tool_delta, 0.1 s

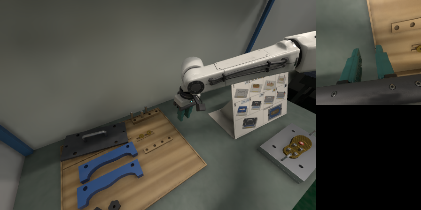R 117 421 390, 1 100 0, -87 1 -49, 29. Base. Head -35 42. Camera 540, 0 67 74, 100 0 0

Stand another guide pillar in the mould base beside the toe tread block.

R452542502500500500500 B500500500 E501500
